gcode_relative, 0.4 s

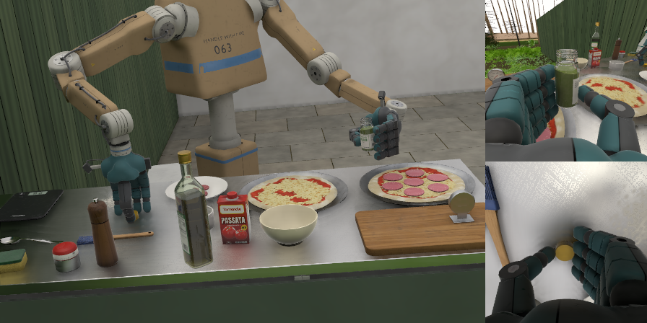R 282 -619 28, 0 0 -100, -77 64 0, 31, tips 0 -34 181, 43 23 184, 14 23 184, -14 23 184, -43 23 184. L 685 5 127, 30 -95 -5, -95 -30 -1, 35, tips 0 33 179, 43 -28 183, 14 -28 183, -14 -28 183, -43 -28 183. Camera 1755 -1454 741, -71 62 -34, 68 73 -10

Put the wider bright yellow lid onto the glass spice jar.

T1 G91 G1 X7.2 Y8.5 Z17.1 A0.4 B-0.1 C0.9 S16.4
T1 M100 (index) 0.0 2.3 0.0
T1 M100 (middle) 0.0 -3.5 -0.1
T1 M100 (little) 0.0 2.3 0.0
T2 G91 G1 X1.7 Y4.4 Z0.6 A0.7 B-0.8 C0.0 S20.6
